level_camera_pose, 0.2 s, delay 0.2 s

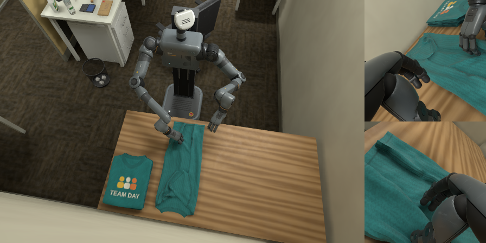R -45 1522 556, 0 100 0, 94 0 -34, 47, tips 17 15 124, 26 78 125, 6 78 125, -15 78 121. L 209 1362 593, -6 99 -9, 53 11 84, 52, tips 17 -13 124, 27 -80 125, 6 -81 124, -16 -81 121. Base. Camera 1557, 0 91 41, 100 0 0
R489881389500600500594500466047t500500500i500500500m500500500r500500500 L552840398494599491553511584052t500500500i500500500m500500500r500500500 B500500500

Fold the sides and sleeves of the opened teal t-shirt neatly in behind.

R489881389500600500594500466042t500504500i500497500m500497500r500497500 L552841398494599491553511584052
